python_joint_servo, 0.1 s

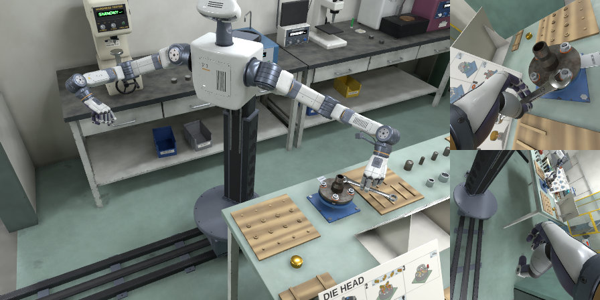R joints 17 65 -5 92 -74 99 76, 439 -421 993, 24 9 -97, -36 93 0, 22, tips 16 21 107, 17 72 108, 7 44 74, -10 40 66, -22 39 60. L joints -48 36 77 81 88 -79 -62, 120 714 906, 0 0 -100, -100 0 0, 15, tips 15 -33 124, 24 -62 125, 5 -62 125, -10 -43 56, -22 -42 51. Torso joints 750. Base. Camera 1307 775 1906, -67 -41 -61, -52 85 -1
right.servo_j([0.296, 1.141, -0.082, 1.608, -1.290, 1.736, 1.331])
right.gripper.move(0.022)
right.move_thumb(0.016, 0.021, 0.107)
right.move_index(0.017, 0.072, 0.108)
right.move_middle(0.007, 0.044, 0.074)
right.move_ring(-0.010, 0.040, 0.066)
right.move_little(-0.022, 0.039, 0.060)
left.servo_j([-0.841, 0.630, 1.343, 1.415, 1.529, -1.383, -1.091])
left.gripper.move(0.015)
left.move_thumb(0.015, -0.033, 0.124)
left.move_index(0.024, -0.062, 0.125)
left.move_middle(0.005, -0.062, 0.125)
left.move_ring(-0.010, -0.043, 0.056)
left.move_little(-0.022, -0.042, 0.051)
torso.move(0.750)
base.move(0.000, 0.000, 0.000)

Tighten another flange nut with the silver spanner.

right.move_thumb(0.016, 0.022, 0.107)
right.move_index(0.017, 0.073, 0.108)
right.move_little(-0.021, 0.039, 0.060)
left.servo_j([-0.841, 0.635, 1.348, 1.396, 1.530, -1.383, -1.097])
left.gripper.move(0.000)
left.move_thumb(0.018, -0.055, 0.116)
left.move_index(0.023, -0.053, 0.122)
left.move_middle(0.005, -0.054, 0.121)
left.move_little(-0.021, -0.041, 0.051)
